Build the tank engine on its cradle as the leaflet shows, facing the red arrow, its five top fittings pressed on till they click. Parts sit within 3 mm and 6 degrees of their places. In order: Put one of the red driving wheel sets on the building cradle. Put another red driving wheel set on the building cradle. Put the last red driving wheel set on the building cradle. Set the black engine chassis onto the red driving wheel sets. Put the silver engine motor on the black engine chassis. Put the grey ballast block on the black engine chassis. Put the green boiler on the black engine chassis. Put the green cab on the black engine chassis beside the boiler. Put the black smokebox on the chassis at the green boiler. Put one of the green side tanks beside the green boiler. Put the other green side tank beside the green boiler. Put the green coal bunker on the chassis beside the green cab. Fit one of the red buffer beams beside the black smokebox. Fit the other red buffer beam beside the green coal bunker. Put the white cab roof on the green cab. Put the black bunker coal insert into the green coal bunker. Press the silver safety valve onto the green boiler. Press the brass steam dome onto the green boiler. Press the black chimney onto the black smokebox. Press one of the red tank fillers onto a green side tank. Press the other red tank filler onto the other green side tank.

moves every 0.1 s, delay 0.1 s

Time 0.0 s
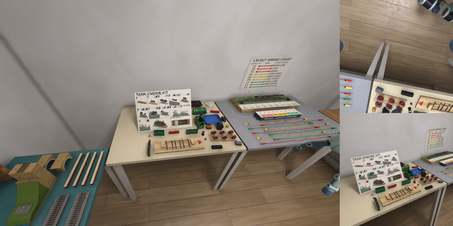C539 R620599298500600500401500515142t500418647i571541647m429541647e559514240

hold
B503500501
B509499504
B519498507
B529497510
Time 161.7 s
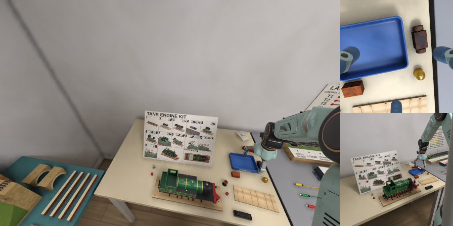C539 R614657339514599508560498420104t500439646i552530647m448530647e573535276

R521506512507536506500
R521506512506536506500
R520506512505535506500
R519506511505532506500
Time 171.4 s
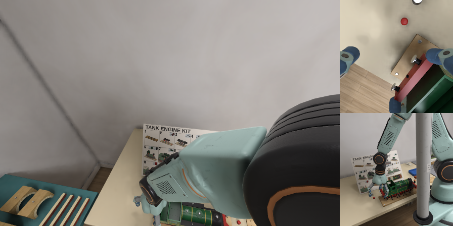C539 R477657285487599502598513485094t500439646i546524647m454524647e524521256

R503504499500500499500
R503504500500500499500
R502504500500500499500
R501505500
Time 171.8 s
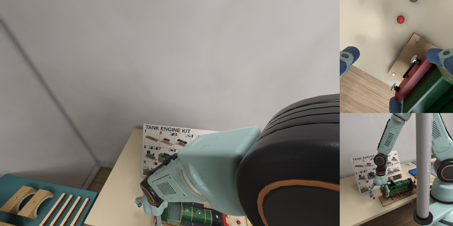C539 R478659285489599502598512485094t500439646i546524647m454524647e524522257

R500505500
R500504500
R500504500
R500504500
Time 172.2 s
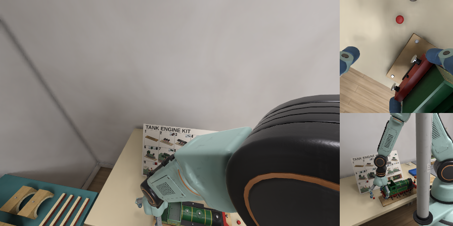C539 R478660285489599502598511485094t500439646i546524647m454524647e523523258

R500503500
hold
hold
hold
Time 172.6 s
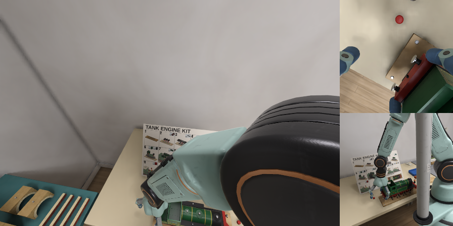C539 R478661285489599502598511485094t500439646i546524647m454524647e522524259

Rt500495500i509505499m491505499
hold
hold
Rt500496500i506505499m494505499
Ri503503500m497503500
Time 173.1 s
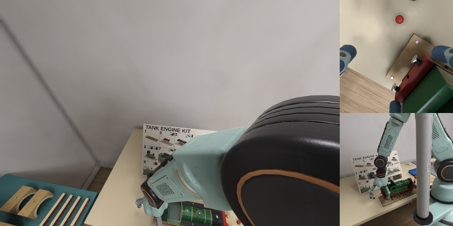C539 R478661285489599502598511485109t500435646i554529646m446529646e522524258

Rt500497500
Ri501502501m499502501
Rt500501500i501502501m499502501
Ri501502501m498502501
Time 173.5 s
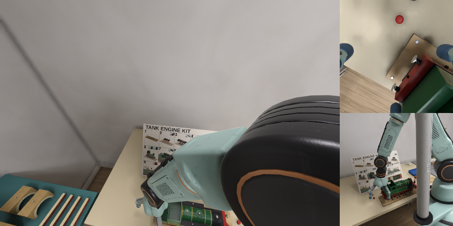C539 R478661285489599502598511485118t500432647i557533647m443533647e522524258

Ri501501500
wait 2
R500491500t500507500i495497500m505497500
R501481499t500513500i490494500m510494500
R503470498i489494500
R506461498500499499500i490494500m510494500
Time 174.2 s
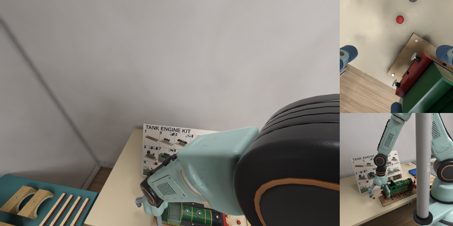C539 R479656285489599502598511485103t500442647i552530647m448530647e527520253

R512454497500497499500t500503500i490494500m510494500
R519452495500495500500t500503500i496497500m509495500
R524457495500494499500t500506500i496497500m504498500
R527464495500493499500t500508500i497498500m503498500
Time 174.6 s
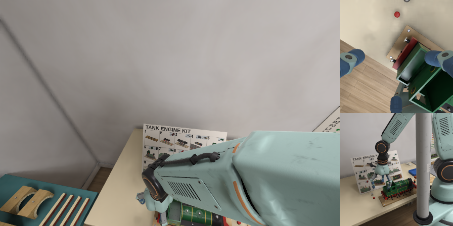C539 R485636283489599502599512490084t500447647i542524647m458524647e542513239

R536475496501490499500t500501500i494497500m505497499
R547487497501487498500t500504499i489494498m511494498
R551497504501485498500t500503500i497498500m503498500
R552502513501483498500t500503500i503502500m497502500
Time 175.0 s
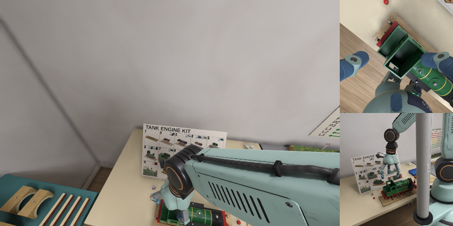C539 R502626282489599502599511507068t500453646i535520646m466520646e552511226

R553504517501483497500
R553504516502483497500m496502500
R554504513502483497500
R555504510502483497500
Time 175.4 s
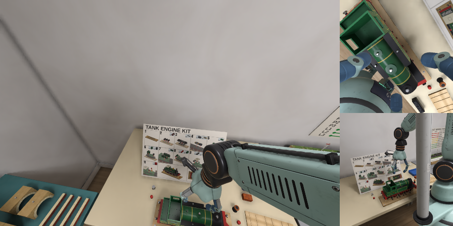C539 R522627288490600501595509529074t500455646i539522646m461522646e552510223

R554505512501482497500
R552505517501481497500
R549504525501482497500
R547504530501482497500
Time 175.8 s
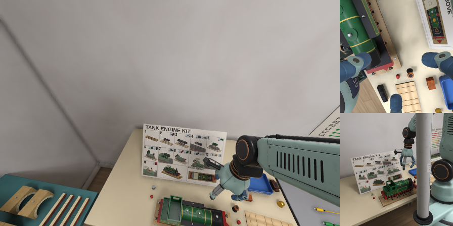C539 R548629295492600501582506557075t500455646i539523646m461522646e549511230

R545504534501482497500
R543505536501482497500
R542506537502482497500
R542507538502482498500
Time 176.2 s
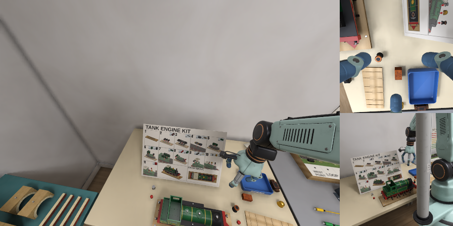C539 R565631308494600500566504575075t500455646i539523646m461522646e552513241

R540513538501483498500
R538519538501484498500
R537522537501484498500
R537523537501484498500
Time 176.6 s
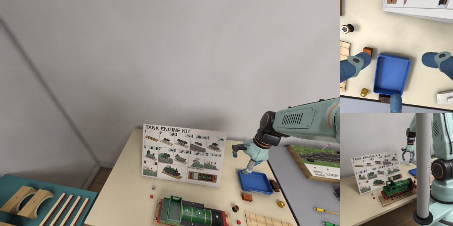C539 R582636324495600500545502589075t500455646i539523646m461522646e560521259

R537524537501484498500
R537524537501484498500
R538524536501484498500
R538524535501484498500
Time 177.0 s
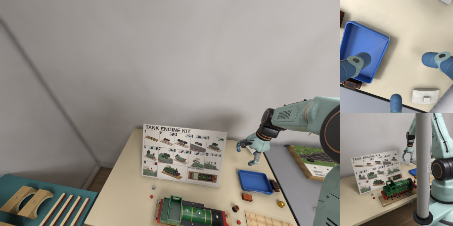C539 R600647342497600499519501598075t500455646i539523646m461522646e572537278

R539525534501484498500
R540525533501484498500
R539524530501485498500
R538523527501485499500
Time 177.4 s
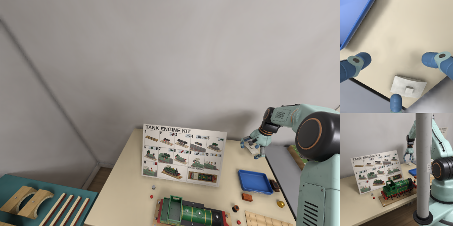C539 R616657357498600499495501600075t500455646i539523646m461522646e582556290

R533521523501487499500
R528518517501490499500
R519514512501493499500
R513511508501495499500
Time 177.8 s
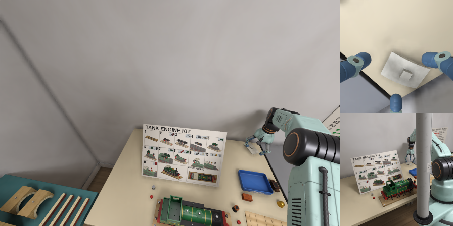C539 R628664365499600499479501598075t500455646i539523646m461522646e588571294

R507507504
hold
hold
hold
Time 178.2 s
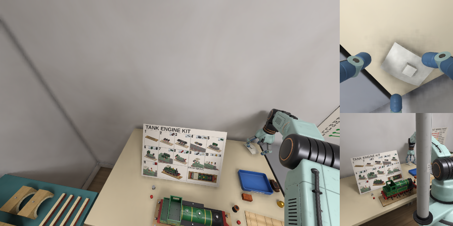C539 R632667367500600500474500597075t500455646i539523646m461522646e590577295

R499506501
R498512502
R498515502
R499515501
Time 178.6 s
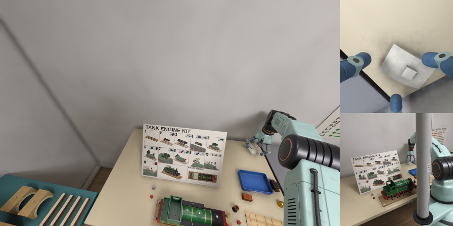C539 R631670368500600500474500597075t500455646i539523646m461522646e590579296

R500512500
R500508500
R500504500
hold
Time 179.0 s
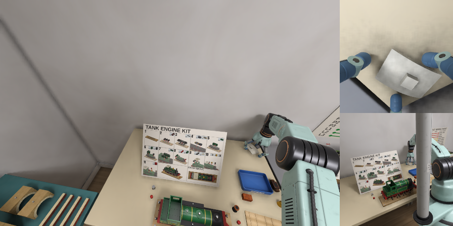C539 R631675368500600500474500597075t500455646i539523646m461522646e591581297

hold
Ri495497501m505497501
hold
Ri495497500m505497500
Ri494497500m506497500
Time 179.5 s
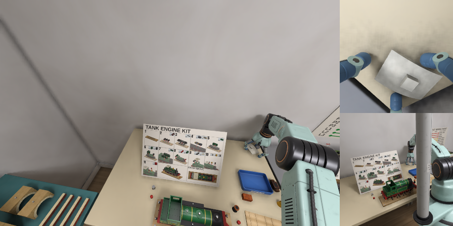C539 R631675368500600500474500597069t500455646i536521647m464520647e591581297

Ri494497500m506497500
Ri494497500m506497500
Ri494497500m507498500
Ri494497499
Ri494498499
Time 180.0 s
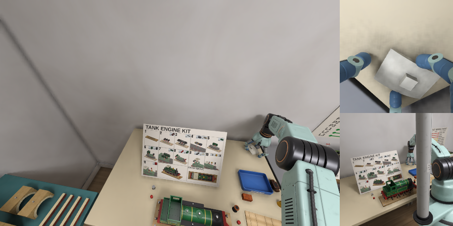C539 R631675368500600500474500597064t500455646i533518648m467518648e591581297

R500501500
Ri493499499
hold
R499500499
R496494495
R491488490
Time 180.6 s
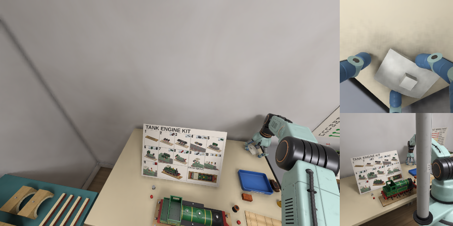C539 R631675367500600500474500597064t500455646i533517648m467518648e590579296

R483483481500502499500
R476481473500503499500
R469478467500503500500
R466478464500504501500
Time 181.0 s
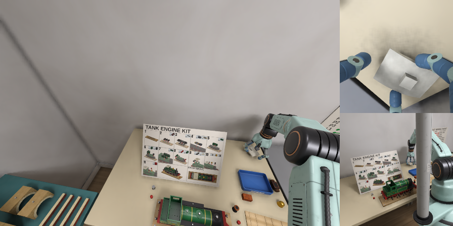C539 R624669360501600501477500597064t500455646i533517648m467518648e586564292

R464478463499504500500
R463478463499504500500
R463478465499504501500
R463478466499504501500
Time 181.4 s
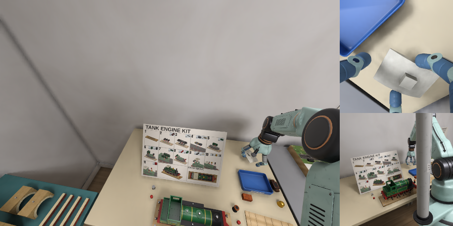C539 R609659344501600501482499598064t500455646i533517648m467518648e576542281

R461478467499504500500
R461478467499504500500
R460478468499504501500
R460479469499503501500
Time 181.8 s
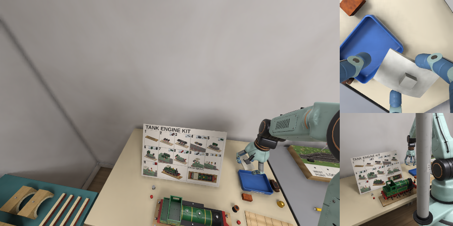C539 R592649329502600501489499599064t500455646i533517648m467518648e565527268

R459479470499503501500
R458481471499504501500
R456486471499504501500
R454492470499504501500
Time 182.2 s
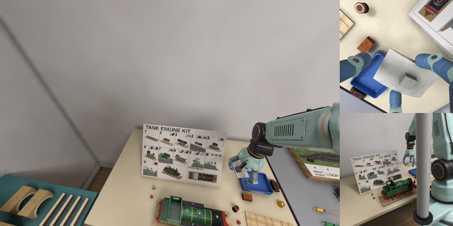C539 R572639313502600501495499600064t500455646i533517648m467518648e554516249

R453496471499505500500
R453497473499505500500
R452497474499504501500
R451497475499504501500
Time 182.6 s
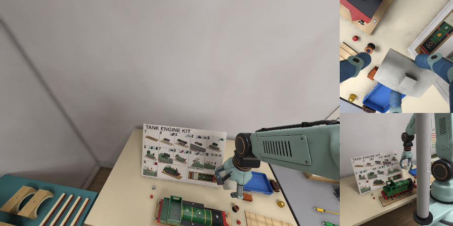C539 R554638302503600500501500600064t500455646i533517648m467518648e550513240

R450498476499504501500
R449498476499504501500
R449497477499504502500
R449497479500504502500
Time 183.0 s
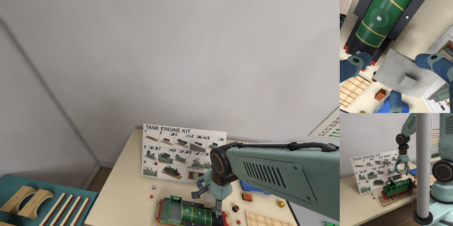C539 R530636289503600499508500600064t500455646i533517648m467518648e549511231

R450499481500504501500
R453500483499504501500
R458502487499504501500
R466504490499503501500
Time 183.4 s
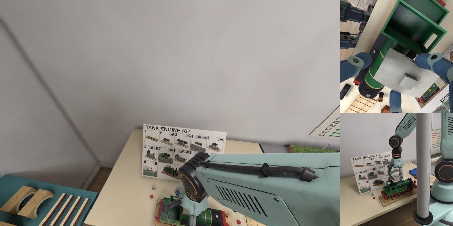C539 R509636280503600500514500599064t500455646i533517648m467518648e547512234

R475505493
R483504495
R491502498500501501500
hold
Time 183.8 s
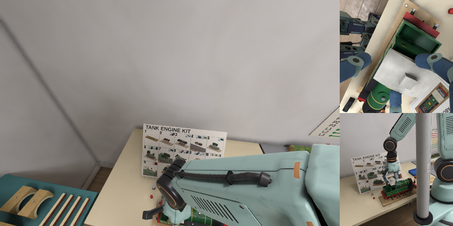C539 R500638277503600499516501599064t500455646i533517648m467518648e543512237

hold
hold
R499501501500500501500
R499502502
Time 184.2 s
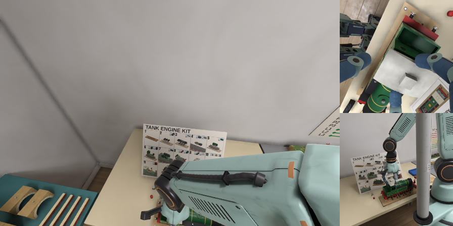C539 R499638277502600499517501599064t500455646i533517648m467518648e543512237

R500504502501501500500
R500504502
R500504501
R499505500
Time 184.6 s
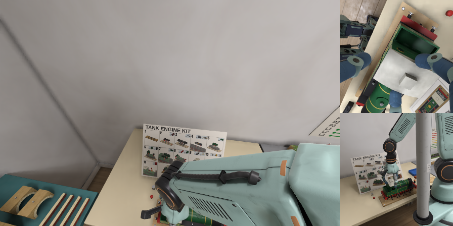C539 R499640278502600500518500598064t500455646i533517648m467518648e543513238

R500505500
R500503500
R500502500
hold
hold
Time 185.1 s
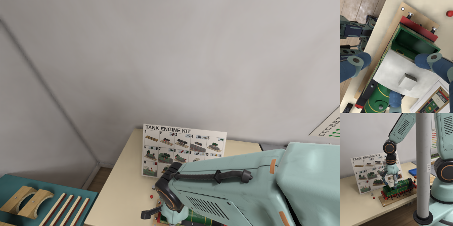C539 R499641278502600500518500598064t500455646i533517647m467517648e541513240

hold
Rt500489500i508505501m491505501
hold
Ri509505501
Ri508505500m493505500
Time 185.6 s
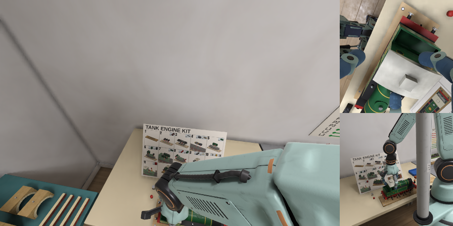C539 R499642278502600500518500598082t500445646i540521648m459522649e541513240

Ri506504499m495504499
Ri504504499
Ri504504498m497503498
Ri504503499m496503498
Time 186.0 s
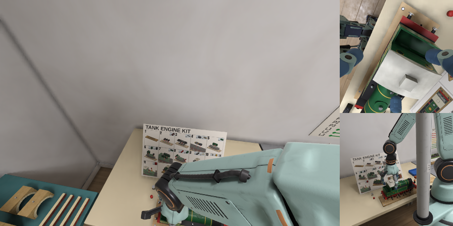C539 R499642278502600500518500598091t500444646i546526647m455526648e541513240

Ri503502499
hold
hold
R505493500
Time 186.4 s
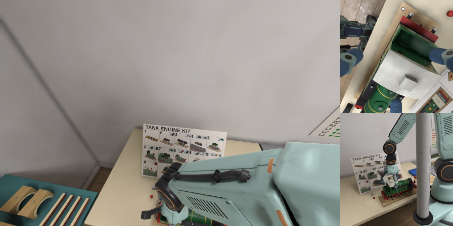C539 R499642278502600500518500598096t500444646i549528647m451528646e541513240

R512486501
R521482504
R529481507
R537488512
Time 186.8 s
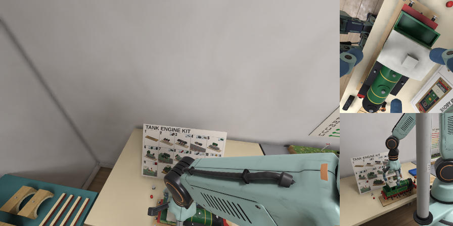C539 R506635279501600500518500598096t500444646i549528647m451528646e546512235

R543498517
R547505518
R550509518500501499500
R552510514
